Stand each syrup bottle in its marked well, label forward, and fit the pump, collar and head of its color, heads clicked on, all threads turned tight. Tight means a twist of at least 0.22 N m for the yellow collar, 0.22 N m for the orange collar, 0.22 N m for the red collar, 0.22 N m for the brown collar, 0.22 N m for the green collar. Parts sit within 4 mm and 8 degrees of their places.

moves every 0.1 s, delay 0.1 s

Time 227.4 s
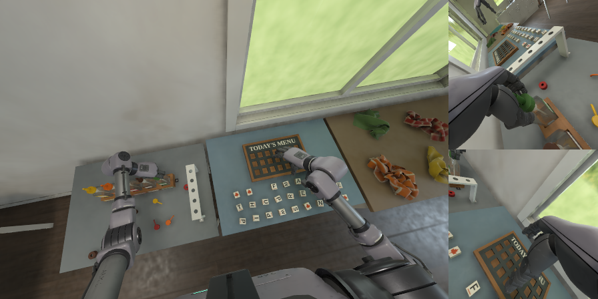C568 R574673299500600500440500580096t515488623i526605624m505606625r484606622l460602603e624626208 L408708291499600499404499471041t515481624i523425625m505426625r488458556l473461551e421642215

L501500499501441499500r500502508l500501505
L501500500501441500500l500501504
L501500500501441500500r500500504l500500504
L501500500501440501500
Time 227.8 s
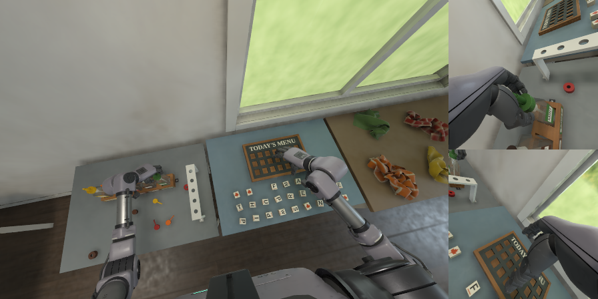C568 R574673299500600500440500580096t515488623i526605624m505606625r484606622l460602603e624626207 L409709291500600498458499409042t515482624i523425625m505425625r489460564l473463558e428647195

L500499500501441501500l500500501
L500499501501440501500
L500499501501441502500
L501500500500441502500
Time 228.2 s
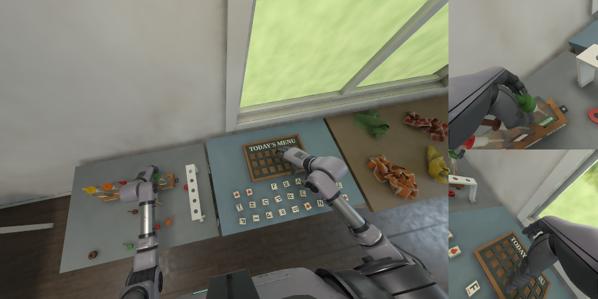C568 R574673299500600500440500580096t515488623i526605624m505606625r484606622l460602603e624626207 L408708290502600499538499407042t515482624i523425625m505425625r489460566l473462559e448651194

L501500501500441502500
L500500501500442502500
L500499501500442501500
L500499500499442501500
